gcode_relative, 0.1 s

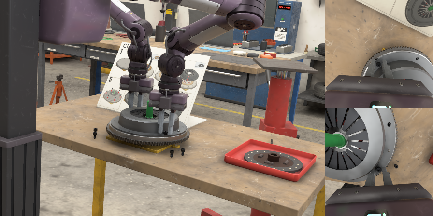R 348 -202 871, 0 0 -100, 31 -95 0, 20. L 470 4 871, 0 0 -100, 31 -95 0, 20. Base. Camera -868 -918 1296, 83 50 -24, 53 -84 9

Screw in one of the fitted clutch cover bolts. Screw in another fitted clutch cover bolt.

T1 G91 G1 X0.4 Y-0.3 Z0.2 A0.0 B0.0 C7.4 S19.5
T2 G91 G1 X-0.3 Y0.7 Z0.3 A0.0 B0.0 C7.7 S19.7
